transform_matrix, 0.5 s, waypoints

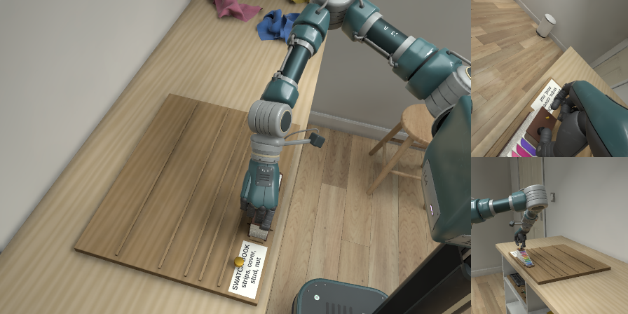R 407 30 87, 0 1 -100, -8 100 1, 21, tips 17 22 106, 17 71 108, 6 44 71, -10 40 62, -22 39 56. Base. Camera 442 506 815, 6 -65 -75, -98 -17 7
matrix: -0.997 -0.080 0.002 0.407 -0.080 0.997 0.008 0.030 -0.003 0.008 -1.000 0.087; gripper: 0.021; thumb: 0.017 0.022 0.106; index: 0.017 0.071 0.108; middle: 0.006 0.044 0.071; ring: -0.010 0.040 0.062; little: -0.022 0.039 0.056
base: 0.000 0.000 0.000

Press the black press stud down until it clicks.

matrix: -0.997 -0.078 -0.002 0.406 -0.078 0.997 -0.007 0.034 0.002 -0.007 -1.000 0.076; index: 0.017 0.072 0.108; middle: 0.006 0.043 0.074; ring: -0.010 0.040 0.066; little: -0.022 0.039 0.059
